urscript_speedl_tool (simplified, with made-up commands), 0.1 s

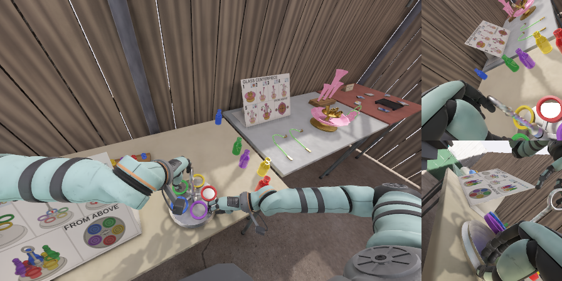R 39 547 204, -45 89 6, -89 -45 10, 12, tips 13 27 104, 20 51 106, 5 51 105. L -63 376 235, 6 99 14, -35 15 -92, 29, tips 13 -9 105, 13 -65 105, 5 -37 62. Base. Head -18 35. Camera 571, 3 68 73, 100 -5 0

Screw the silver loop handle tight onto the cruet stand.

right: speedl(in_tool([-0.001, -0.003, -0.001, 0.00, 0.00, 0.00]), a=5)
right: rq_move(222)
right: set_thumb([0.000, 0.000, 0.000])
right: set_index([0.000, 0.000, 0.000])
right: set_middle([0.000, 0.000, 0.000])
left: speedl(in_tool([0.080, -0.002, 0.002, 0.02, -0.04, -0.27]), a=5)
left: rq_move(154)
left: set_thumb([0.000, 0.000, 0.000])
left: set_index([-0.006, -0.019, 0.000])
left: set_middle([0.000, 0.000, 0.000])
set_base([0.000, 0.000, 0.00])
set_head([0.00, 0.00])
